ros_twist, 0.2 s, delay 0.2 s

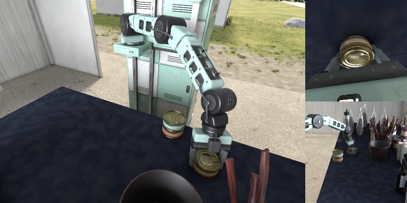R 720 439 18, 26 10 -96, -34 94 0, 86. Camera 1093 390 491, -76 -32 -57, -41 91 4

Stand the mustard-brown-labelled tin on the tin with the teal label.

twist: {linear: {x: -0.032, y: -0.048, z: 0.165}, angular: {x: 0.00, y: 0.00, z: 0.00}}
gripper: {position: 0.075}
